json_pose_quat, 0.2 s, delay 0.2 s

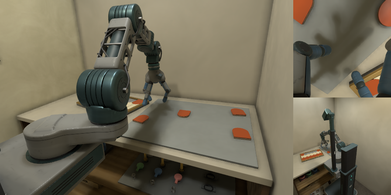R 591 -107 63, -1 -7 -100, 10 99 -7, 66, tips 0 -43 157, 124 0 138, 0 43 157, -124 0 138. Base. Camera -218 -453 379, 84 43 -33, 43 -90 -5
{"arm": {"position": [0.591, -0.107, 0.063], "rotation": [0.004, -0.049, -0.998, 0.036], "gripper": 0.066, "thumb": [0.000, -0.043, 0.157], "index": [0.124, 0.000, 0.138], "middle": [0.000, 0.043, 0.157], "ring": [-0.124, 0.000, 0.138]}, "base": [0.000, 0.000, 0.000]}

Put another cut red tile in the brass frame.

{"arm": {"position": [0.567, -0.224, 0.062], "rotation": [0.003, 0.002, -1.000, 0.009], "index": [0.123, 0.000, 0.139]}}
